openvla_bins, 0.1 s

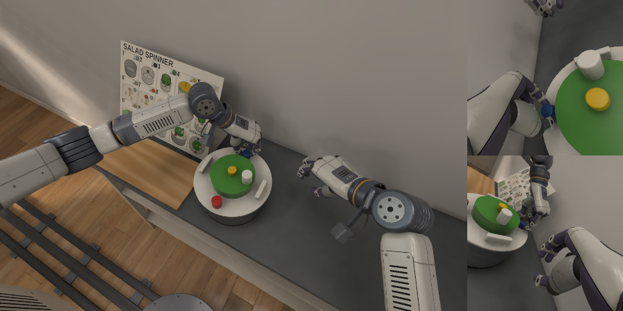R 188 66 616, -15 27 95, -49 -86 17, 27, tips 15 26 124, 24 68 126, 6 68 125, -9 40 66, -21 39 60. L 40 -8 747, 5 56 83, -100 -3 8, 9, tips 16 -29 124, 15 -62 125, 7 -45 63, -10 -43 56, -22 -42 51. Base. Camera 753, -2 -55 -83

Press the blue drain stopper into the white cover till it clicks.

128 128 128 128 128 128 70 128 128 128 128 128 128 128 128 128 128 128 128 128 128 128 128 126 125 128 128 128 0 128 128 128 128 128 128 128 128 128 128 128 128 128 128 128 128 128 128
